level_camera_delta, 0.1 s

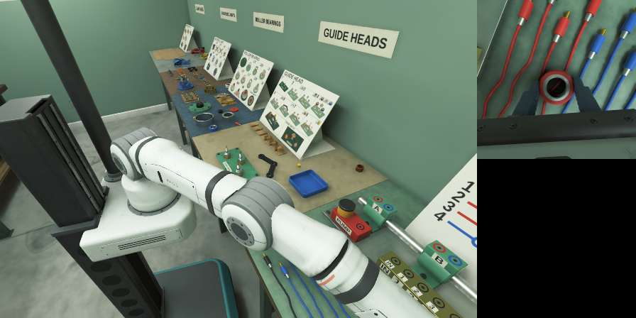R 348 617 -16, 27 94 -21, -61 0 -80, 49. Base. Camera 637, -4 59 80, 100 6 0

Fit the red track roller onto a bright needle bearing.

R500474500500500500489
